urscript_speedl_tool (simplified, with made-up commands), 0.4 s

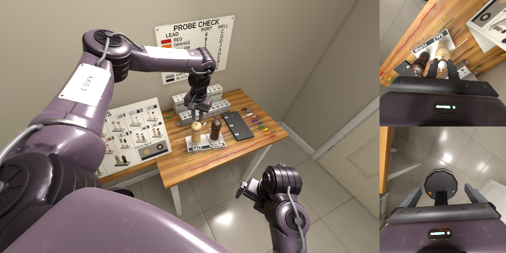R 221 590 154, 0 100 0, 84 0 -55, 110. L 33 547 521, 0 100 -1, -91 0 41, 23. Base. Head 33 49. Camera 755, 0 76 65, 100 0 0

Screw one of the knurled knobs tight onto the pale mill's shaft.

right: speedl(in_tool([-0.001, 0.000, 0.000, 0.00, 0.00, 0.00]), a=5)
right: rq_move(0)
left: speedl(in_tool([-0.034, 0.007, 0.017, 0.00, 0.00, -0.09]), a=5)
left: rq_move(220)
set_base([0.000, 0.000, 0.000])
set_head([0.00, 0.00])
